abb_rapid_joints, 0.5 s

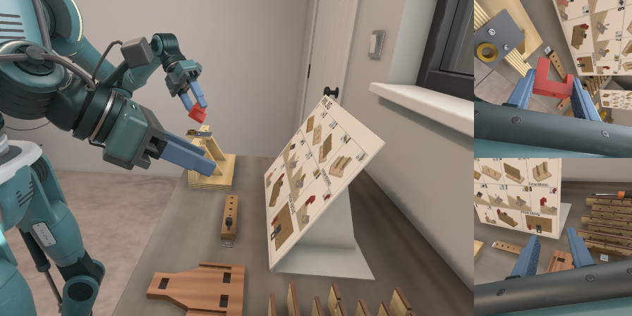R joints 38 83 -51 131 34 -35 -129, 478 -270 1084, 81 29 -51, 34 -94 1, 39. L joints 23 46 -19 129 59 -81 86, 443 178 1053, 48 -43 -76, 46 -61 64, 48. Torso joints 485. Base. Camera 504 -651 1240, 6 93 -37, 100 -5 5
T_ROB_R: MoveAbsJ [37.8,83.2,-51.2,131.4,34.3,-35.0,-128.7], vmax, fine, tool0;
T_ROB_R: g_MoveTo 39.4;
T_ROB_L: MoveAbsJ [22.6,46.0,-18.8,128.8,58.5,-81.1,86.0], vmax, fine, tool0;
T_ROB_L: g_MoveTo 48.3;
Set_torso [484.7];
Set_base [0.0,0.0,0.0];

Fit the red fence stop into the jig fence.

T_ROB_R: MoveAbsJ [37.9,83.2,-51.2,131.4,34.3,-35.1,-128.7], vmax, fine, tool0;
T_ROB_L: MoveAbsJ [24.0,51.2,-8.2,108.3,87.1,-92.5,92.6], vmax, fine, tool0;
T_ROB_L: g_MoveTo 38.3;
Set_base [0.1,-0.1,0.0];
